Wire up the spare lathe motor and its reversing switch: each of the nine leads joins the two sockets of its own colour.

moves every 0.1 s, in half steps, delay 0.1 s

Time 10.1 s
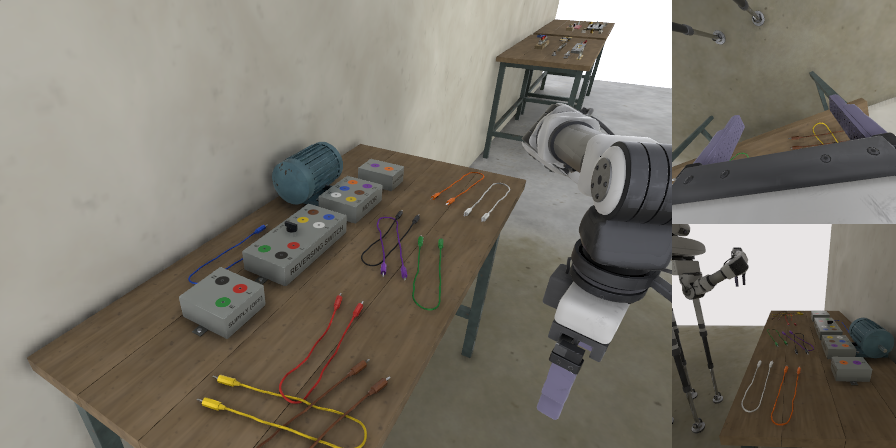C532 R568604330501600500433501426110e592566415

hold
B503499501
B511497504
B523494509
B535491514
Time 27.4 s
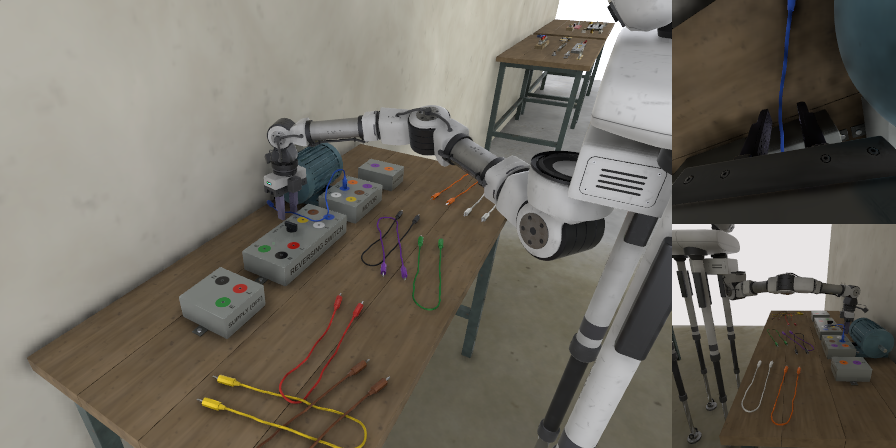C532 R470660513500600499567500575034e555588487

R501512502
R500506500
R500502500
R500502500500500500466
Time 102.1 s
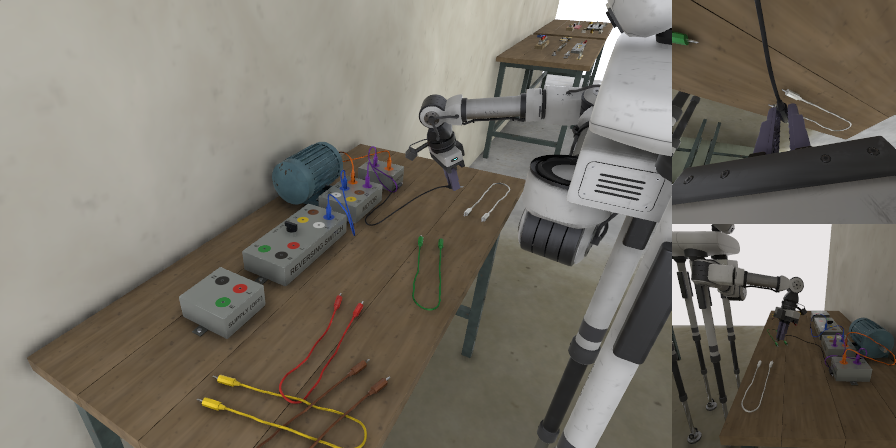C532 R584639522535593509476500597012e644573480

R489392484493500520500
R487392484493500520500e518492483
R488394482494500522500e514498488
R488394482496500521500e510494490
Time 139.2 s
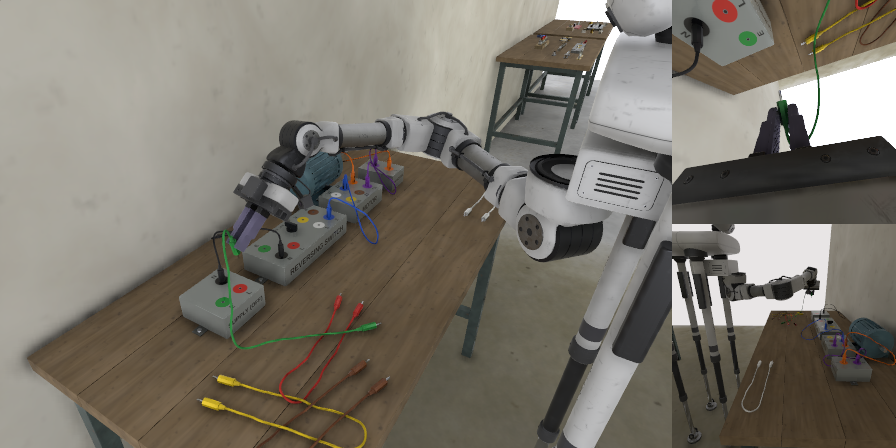C532 R456619412449565443574499433012e563595492

R472590511486508517500
R486586508492506511500
R494574506
R499558503
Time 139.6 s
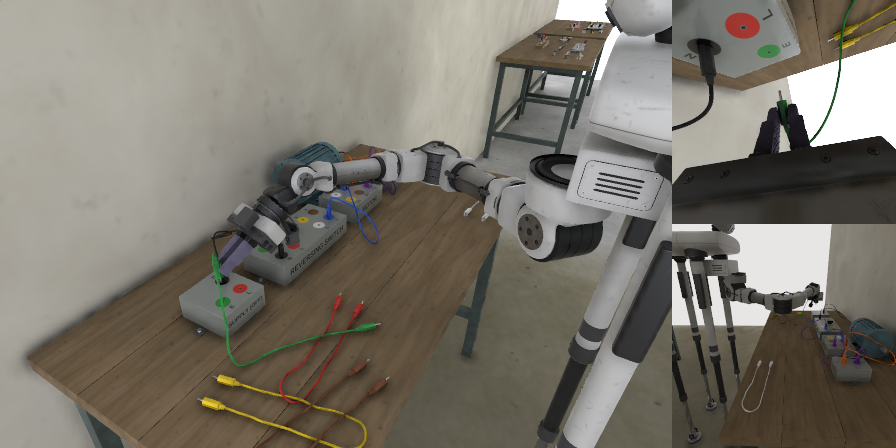C532 R448635414439552440570500429012e564612492

R500532500
R500512500500500500500
hold
hold
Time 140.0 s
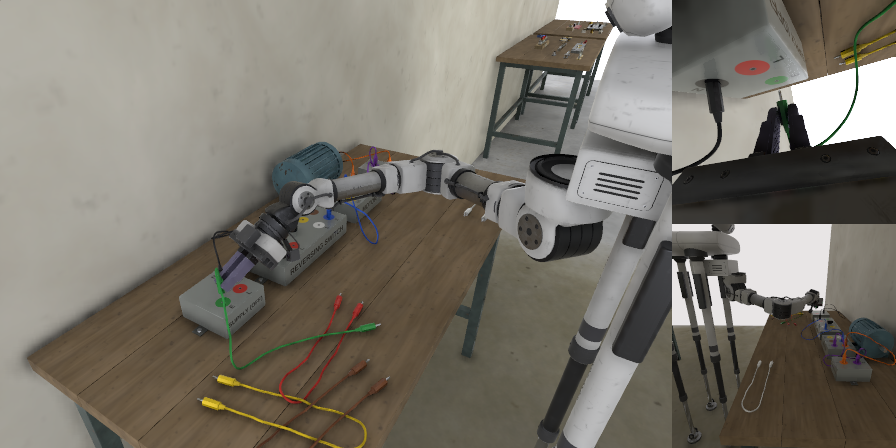C532 R448643414439552440570500428012e565616492

hold
hold
R498504501497500499500
R497508502
R498512501497500499500
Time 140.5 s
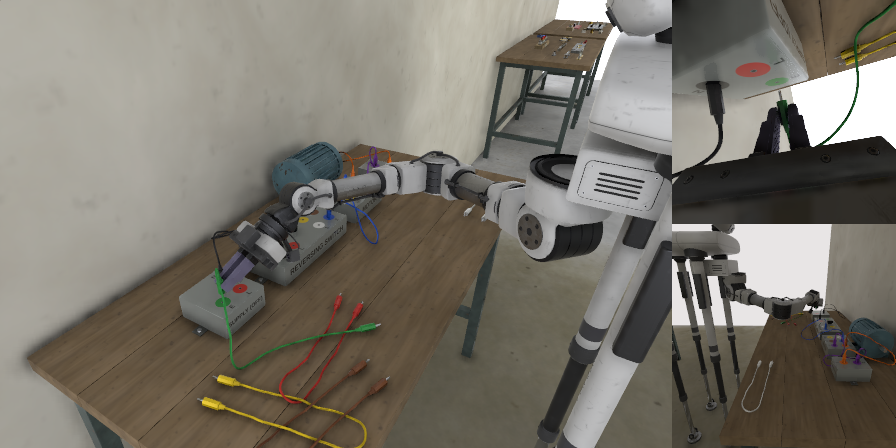C532 R448644415439551440570499428012e565616492

R500514500
R500514500
R500512500
R500514500
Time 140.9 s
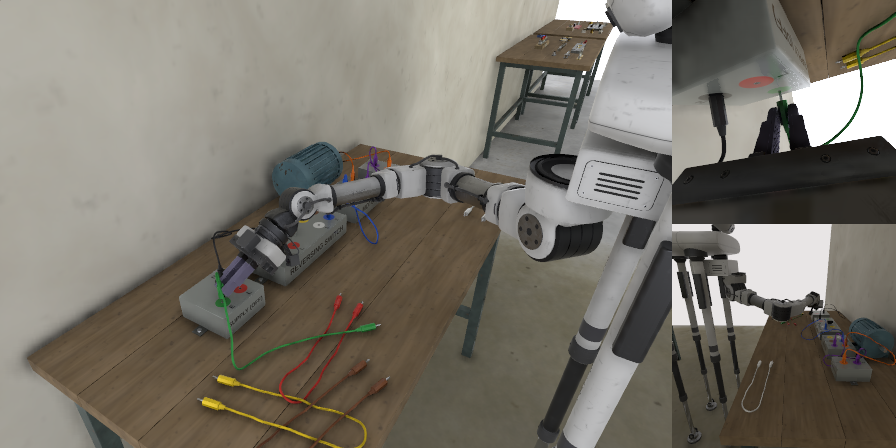C532 R448646415439551439570499428012e565619491

R500518500
R500524500
R500530500
R500534500
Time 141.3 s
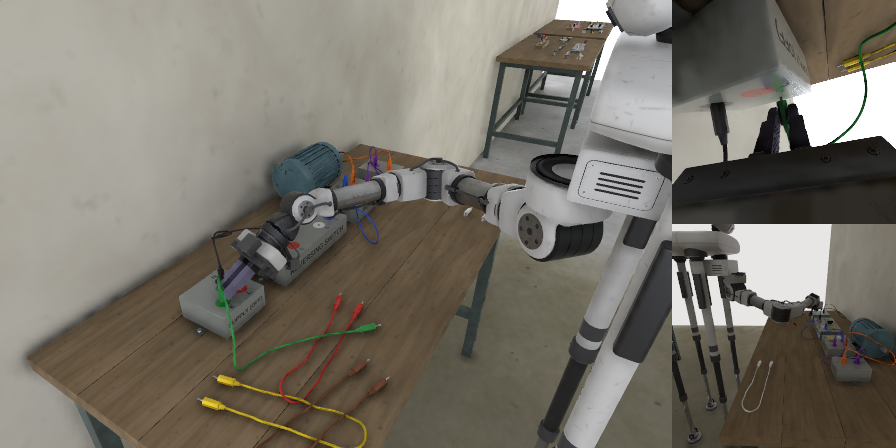C532 R448648415438550439570499428012e565620491

R500540500
hold
hold
R500522500
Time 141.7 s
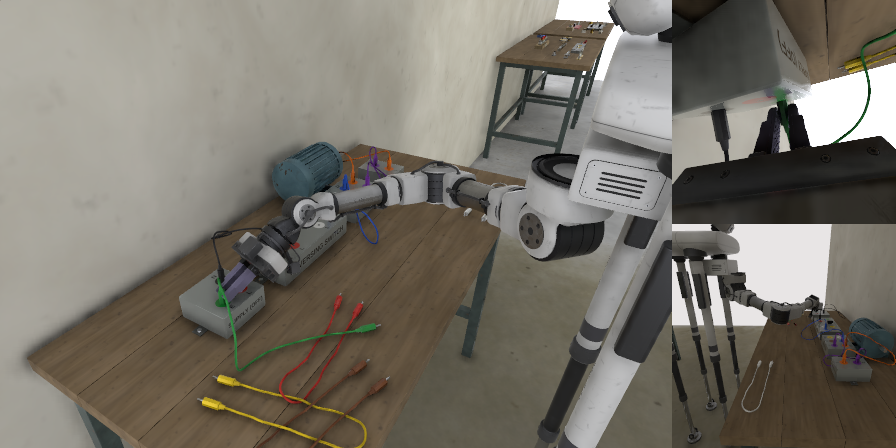C532 R448650415437548439570500428012e566623491

R500512500
R500504500
R500498500
R500496500
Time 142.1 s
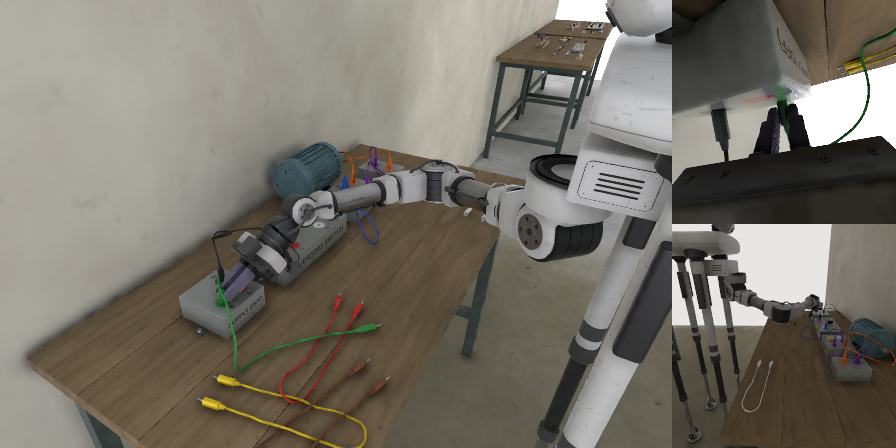C532 R448650415438550439570499428012e565622491

hold
hold
R501496502500500500512
hold
hold
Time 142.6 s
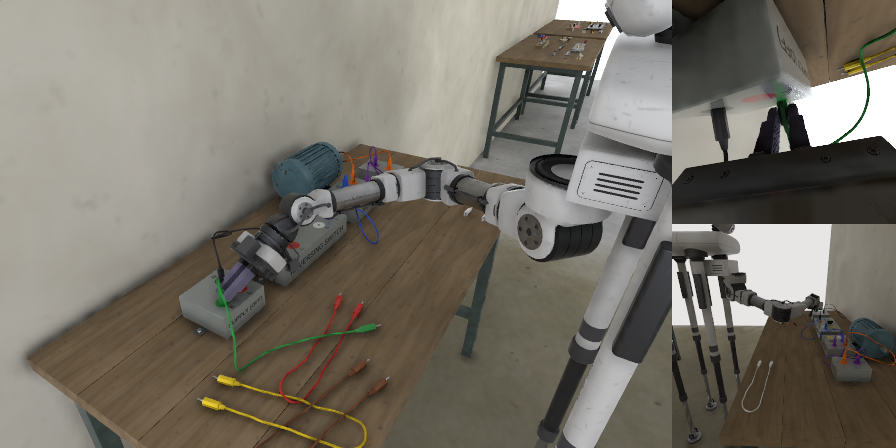C532 R448650415439551439570499428012e565620491

hold
hold
hold
R507496505
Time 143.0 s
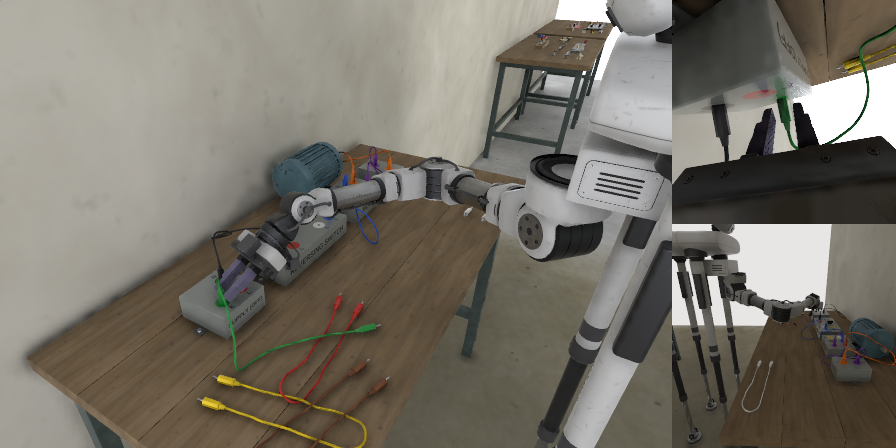C532 R448649415439551440570499428024e565620491

R520486519
R529474527500498500500
R532472528500492500500
R530472525502484499500
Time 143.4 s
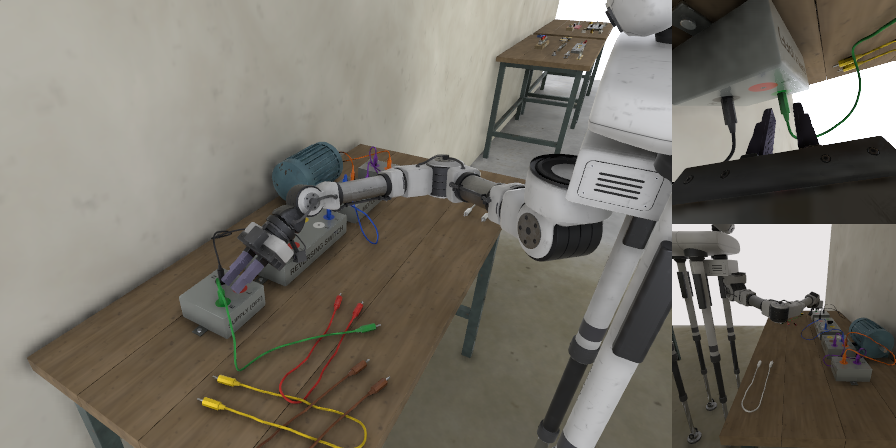C532 R452645419439551439571499429024e569619493

R529474518502472499500
R529472516502464499500
R532472512503460498500
R533472509503460498506
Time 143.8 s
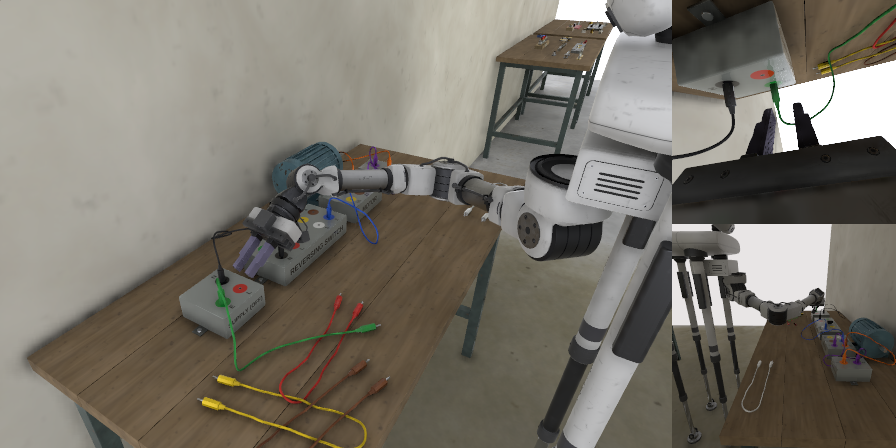C532 R458639423453552429583499445024e571622493

R535472506503458498500e475500491
R536476503503460498500
R537480500503460498500
R540482498503460498500
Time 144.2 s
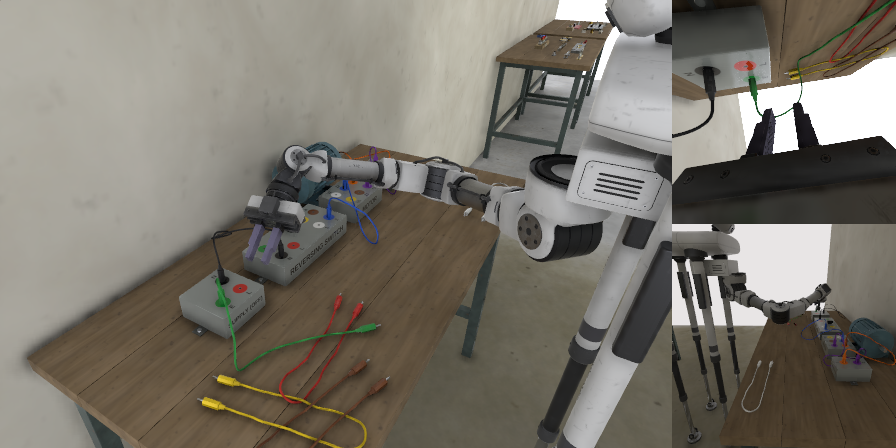C532 R465634424476555420596499471030e567621491

R541484495504460500500
R542488493504460500500
R542492493504460500500
R543494492504460500500
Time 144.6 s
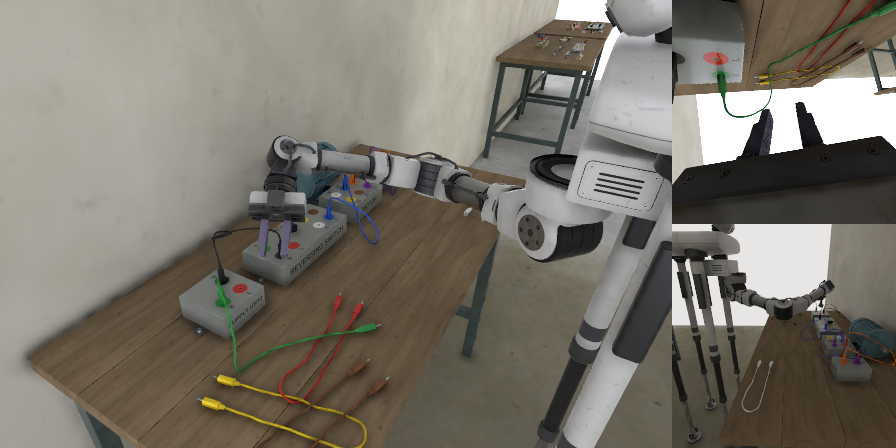C532 R474631423500557418600499500030e561618490

R543496490503460501500
R542498488503460501500
R542500488504460500500
R542502488505460502500
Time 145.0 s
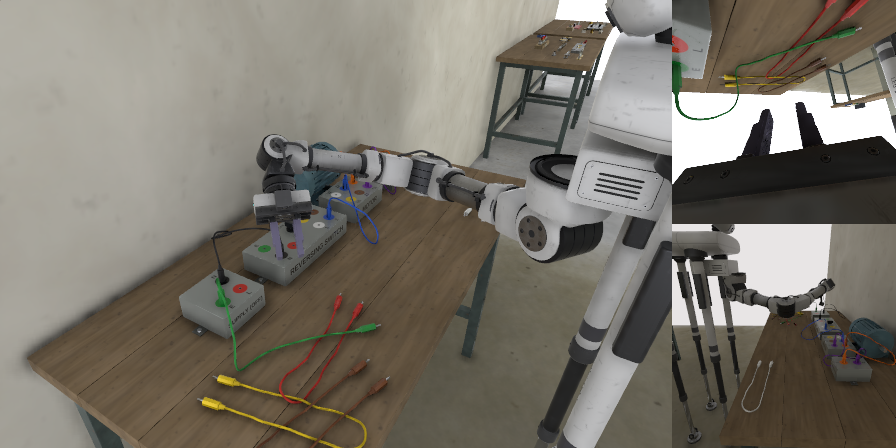C532 R483630421523559423596499528030e556616488

R542504488504460503500
R543508487503460501500e482478492
R542510486503460501500e481454495
R541510487504460503500e484442495
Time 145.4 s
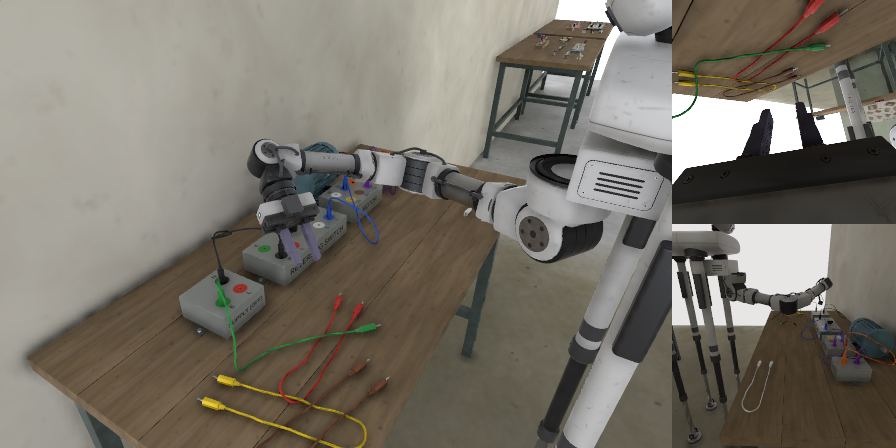C532 R492631419543561434584499554030e552613486

R539510487504460503500e483440494
R539512487504460503500e482434489
R539516487502460503500e481440486
R537518488502460503500e481442483
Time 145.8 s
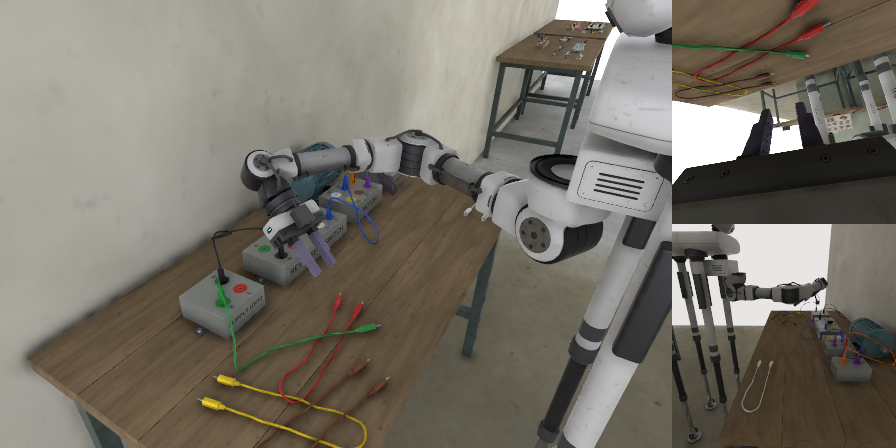C532 R500634416559564450565499576030e548601484

R536520487502462503500e479442479
R536522487502462503500e480442477
R534524488502460503500e476458474
R533528489502460503500e475464472
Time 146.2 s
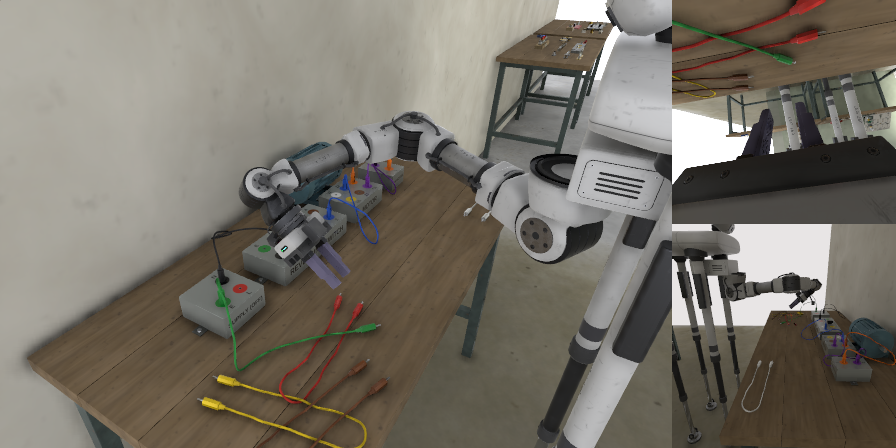C532 R508638414569565469541500591030e544589480

R529528491502460503500e477476476
R527530492500462504500e476490477
R526534490500460504500e477486476
R523536492500460504500e474482471
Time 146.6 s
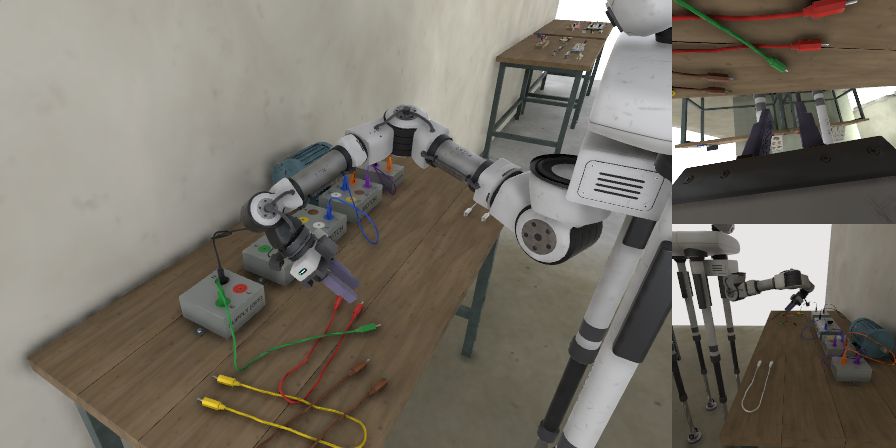C532 R514644412573567490514500599030e539584475

R519536494500460504500e473494472
R516540496500462504500
R513542495500462504500e472512474
R509542495499466503500e474494469
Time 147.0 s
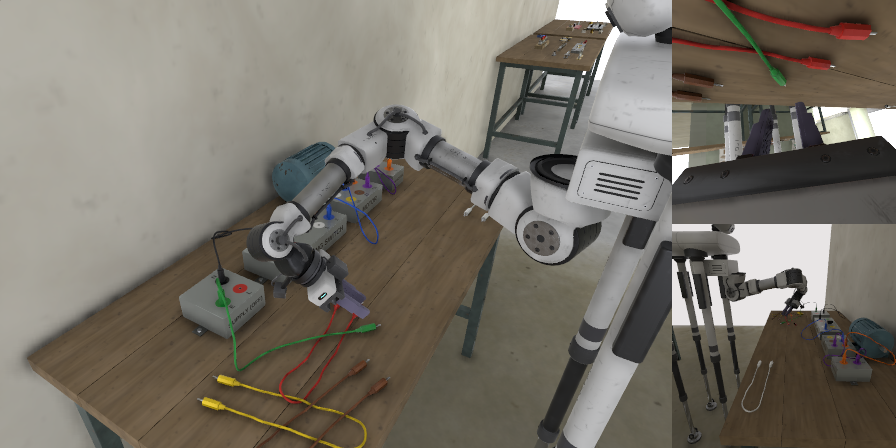C532 R518652411571570511485500599030e534583470

R507538496499474503500e480486472
R503528498499484503500
R500514500
hold
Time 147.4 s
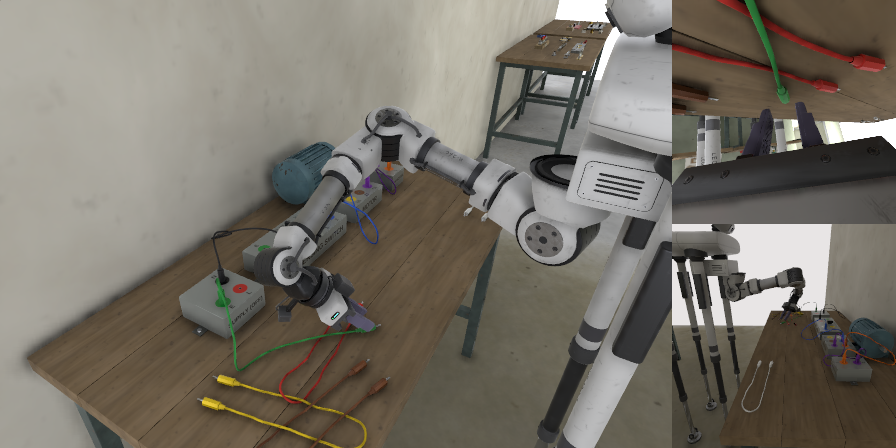C532 R519659410567571522469500595030e530582465

hold
R500500500
R504506503500500500491
R507514505500502500500
R508520507
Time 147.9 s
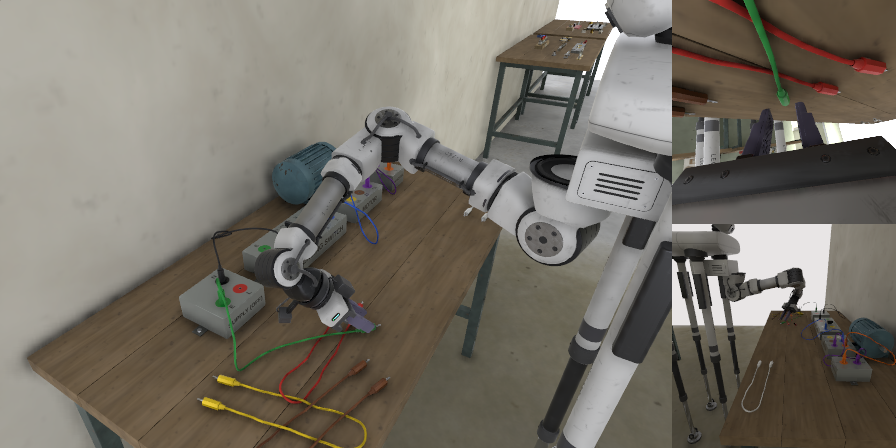C532 R520660411567571522469500595030e530582465

R506522506
R504520503
R502514499
hold
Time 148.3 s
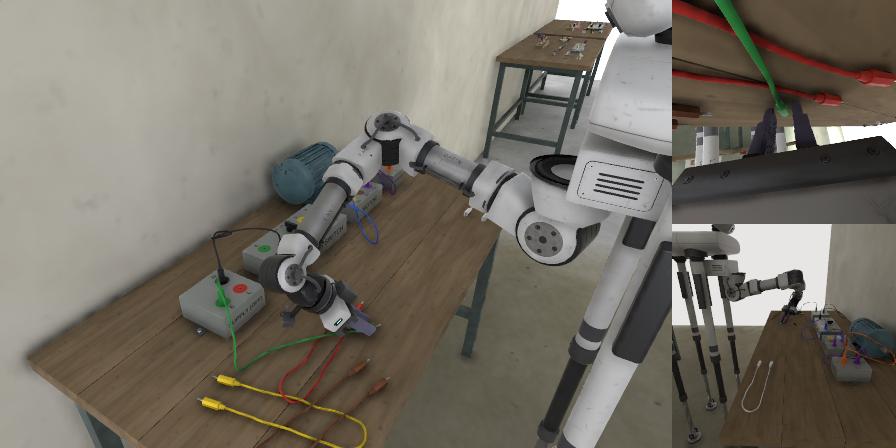C532 R521664412567571521470500595021e530585466

hold
R498500501500500500479
hold
hold
hold
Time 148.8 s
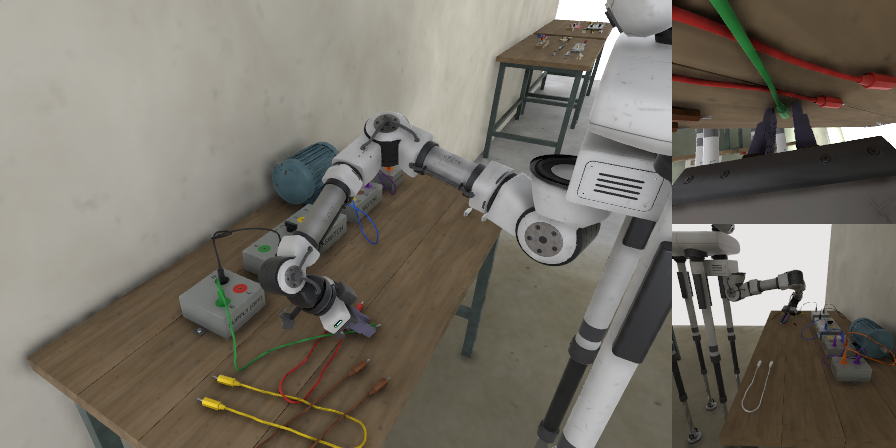C532 R521665412567571521470500595021e530585466

hold
hold
R500496500
R497480504501500502500
R492460507499498503500
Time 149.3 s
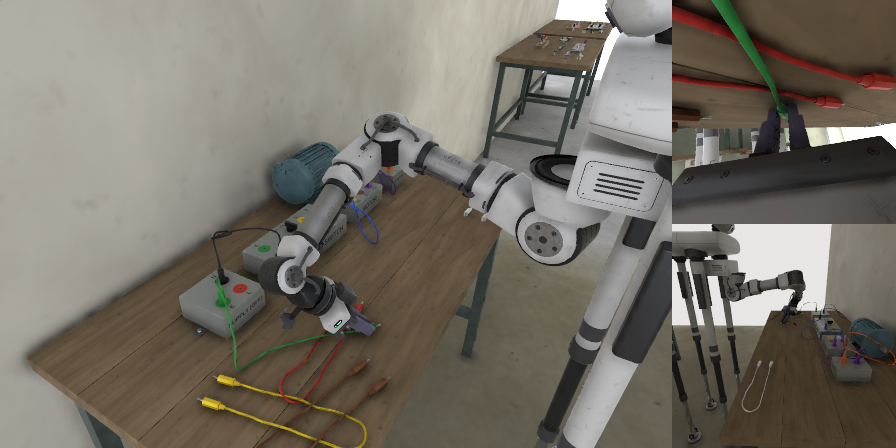C532 R521664411567571521470500595012e530585466

R486446512497492511500
R480442518493486520500
R472442525490482526500
R466442530487480530500
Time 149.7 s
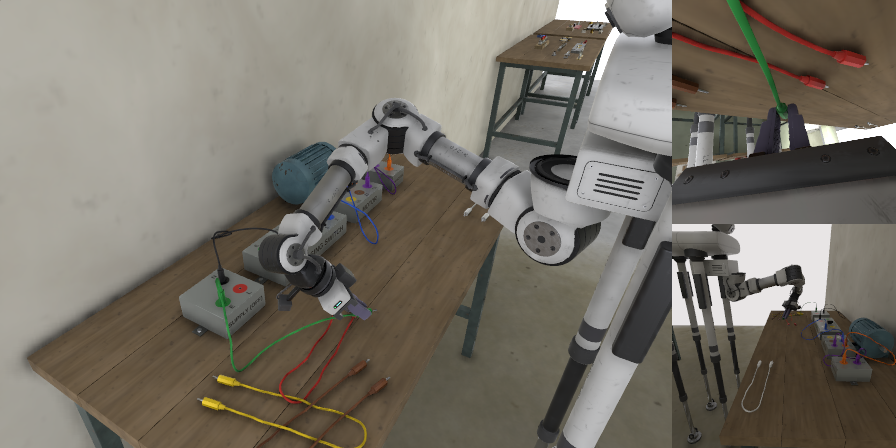C532 R518655414560576523465500594012e534577468

R464444534487480530500
R460446536484480529500
R459448537484480529500
R457448538483478528500
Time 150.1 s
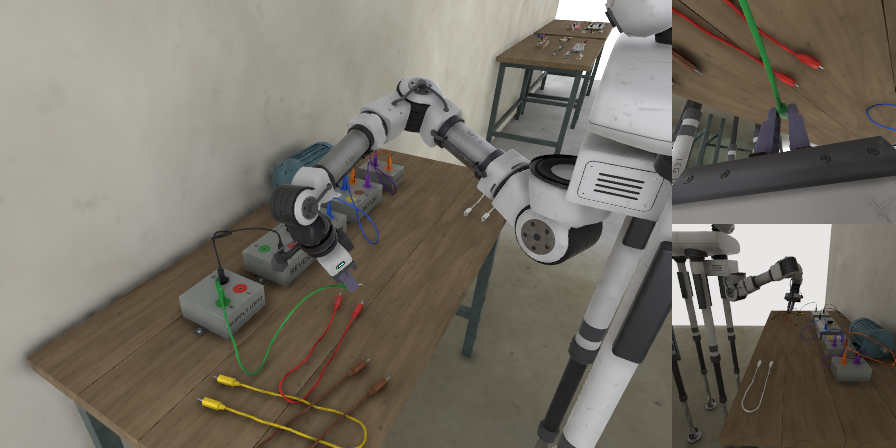C532 R510643420539589522451500587012e545569474

R457452538482478529500
R455454539481480527500
R456456540481480527500
R454456541478480526500
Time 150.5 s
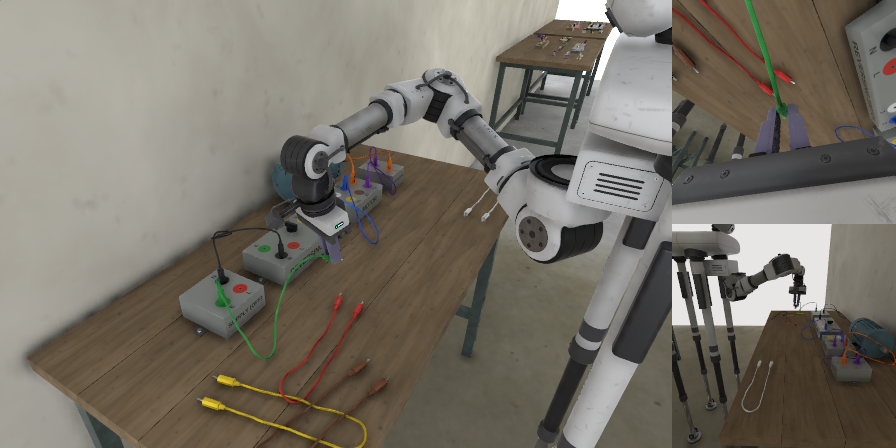C532 R501633428517598513439500579012e558567481

R453458542477480524500
R451462543476480523500
R449466544476478523500
R449470544476478523500
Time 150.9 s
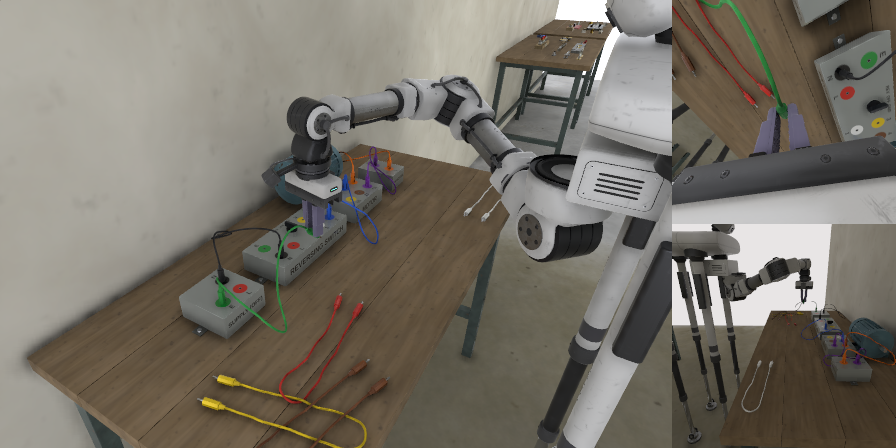C532 R491624437499600498427501569012e567572488

R448474547473480522500
R447478548472480520500
R445486549472480520500
R444494547473478517500
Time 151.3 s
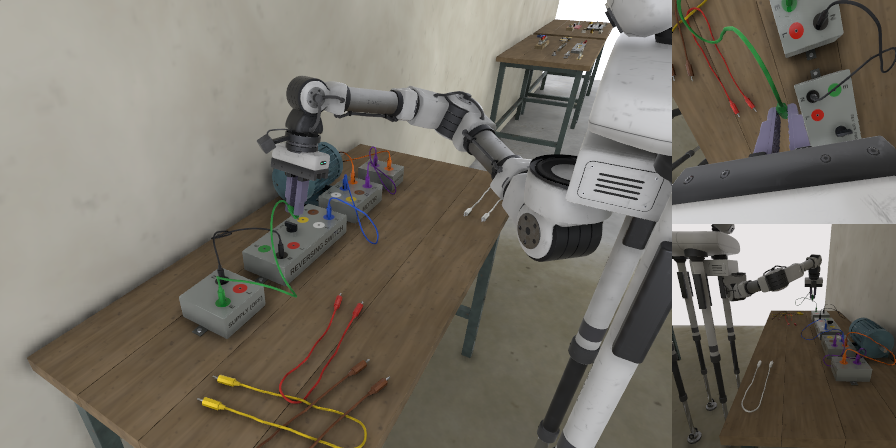C532 R480618446486596478418501557012e571583493

R446506546472478516500
R447520545470480517500
R453538540470480517500
R461550533469480515500
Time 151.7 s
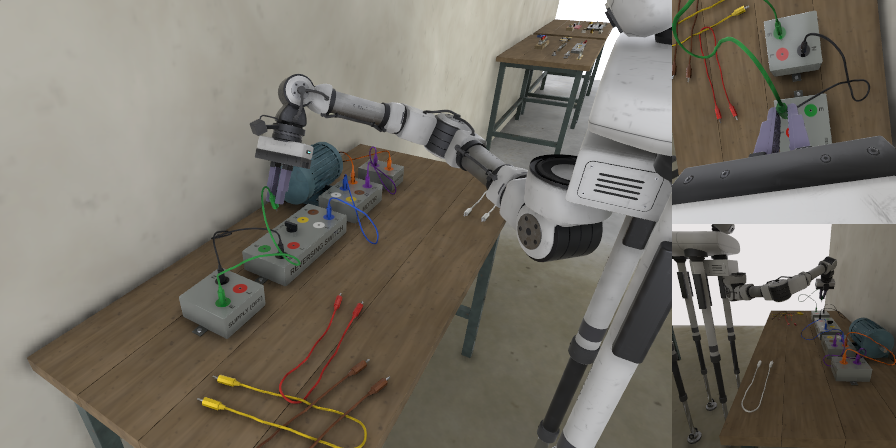C532 R469619456480587456410501543012e567595493

R472560525470480512500
R482564517474482510500
R488564511481488506500
R492562507489492504500
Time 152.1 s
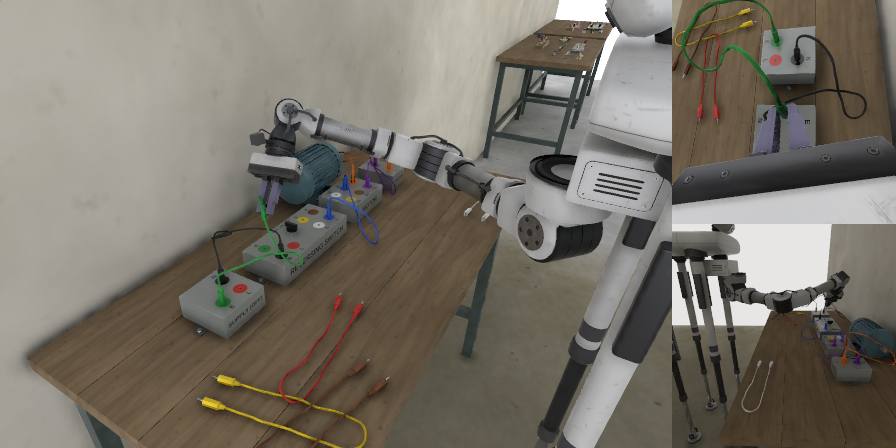C532 R463630462480574436405500530012e562610491

R495556503
R498548501
R498528501
hold
